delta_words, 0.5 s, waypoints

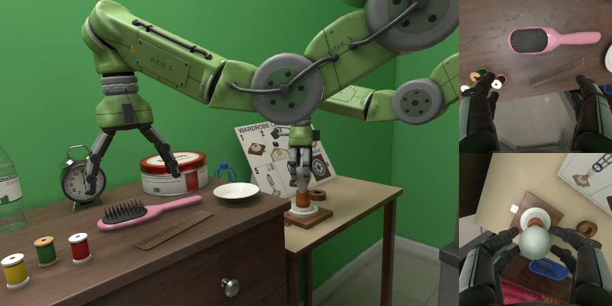R 200 280 901, 0 100 0, 33 1 94, 51, tips 19 -33 147, 18 34 146, -18 34 146, -18 -34 147. L -187 152 545, 0 100 0, 89 0 45, 126, tips 18 74 147, 18 -74 147, -18 -74 147, -18 74 147. Base. Camera 419, -2 22 98, 100 7 0

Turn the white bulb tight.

R right 0 ccw 13 close 11t500507500i500495500m500495500r500507500 L right 0 tipaway 0 B500500500
